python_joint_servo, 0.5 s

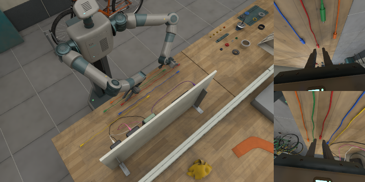R joints 80 -13 -124 87 -89 102 13, 432 -15 877, 0 -71 -71, 100 1 0, 26. L joints 80 67 -125 114 -140 92 -27, 431 602 878, 4 71 -71, -100 6 0, 26. Torso joints 820. Base. Camera 1095 -351 2341, -39 28 -88, 62 79 -3
right.servo_j([1.390, -0.225, -2.161, 1.511, -1.554, 1.783, 0.226])
right.gripper.move(0.026)
left.servo_j([1.390, 1.161, -2.188, 1.997, -2.452, 1.600, -0.468])
left.gripper.move(0.026)
torso.move(0.820)
base.move(0.000, 0.000, 0.000)

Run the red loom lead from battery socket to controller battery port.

right.servo_j([1.351, -0.180, -2.212, 1.510, -1.610, 1.738, 0.223])
left.servo_j([1.329, 1.135, -2.184, 1.858, -2.457, 1.500, -0.469])
